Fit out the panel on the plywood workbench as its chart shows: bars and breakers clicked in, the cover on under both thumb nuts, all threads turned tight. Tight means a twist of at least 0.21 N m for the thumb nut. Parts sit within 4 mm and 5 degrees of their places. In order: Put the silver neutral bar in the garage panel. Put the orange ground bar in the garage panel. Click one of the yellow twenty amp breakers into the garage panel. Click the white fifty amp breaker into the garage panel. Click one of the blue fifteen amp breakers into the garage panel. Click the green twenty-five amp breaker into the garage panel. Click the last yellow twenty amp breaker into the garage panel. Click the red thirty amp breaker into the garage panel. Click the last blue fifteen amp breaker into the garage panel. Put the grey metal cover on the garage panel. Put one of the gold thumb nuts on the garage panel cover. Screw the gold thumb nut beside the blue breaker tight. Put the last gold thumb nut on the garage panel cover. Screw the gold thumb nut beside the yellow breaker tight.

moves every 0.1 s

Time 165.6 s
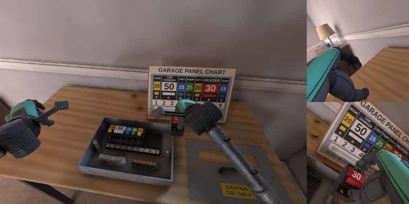C542 R519600334496599516510485598038t515519624i523572625m506572626r490543556l478542551e575600255 L400587330480584551570549448048t515485624i524422625m506422625r490460566l479461560e373561226

R442512495488502503500e450501526
R453518497490502503500e465497520
R466522498493502502500e482495514
R483523499496501501500e496498506
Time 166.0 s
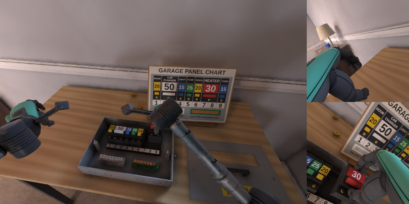C542 R500606332493600502514499599038t515519624i523572625m506572626r490543556l478542551e561601263 L401588330480584551570548448048t515485624i524422625m506422625r490460566l479461560e374561226

R494517499e501500501
R501510499e503501499
Re501500499
R500501500
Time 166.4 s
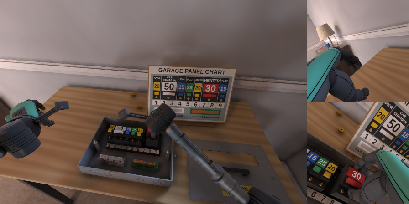C542 R498611332493600501514500599038t515519624i523572625m506572626r490543556l478542551e562601262 L400588330480584551570548448048t515485624i524422625m506422625r490460566l479461560e373561225

hold
Rt503529492m500486495
R498501500t503532491i498483496m500484494
R494503500500501499500e498497507
